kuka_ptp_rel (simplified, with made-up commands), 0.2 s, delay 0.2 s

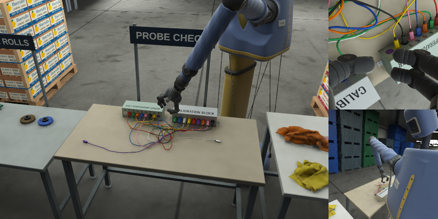R joints -37 119 -76 109 -3 6 -95, -98 -892 153, -46 -7 -89, -86 -20 46, 24, tips 0 -24 158, 15 23 160, -15 23 160. Torso joints 909. Base. Camera 1023 -1943 1123, -62 57 -54, 68 73 0

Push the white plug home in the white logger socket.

PTP_REL {A1 3.16, A2 1.10, A3 0.61, A4 0.99, A5 -0.15, A6 2.88, A7 7.56}
GRIP(23.9)
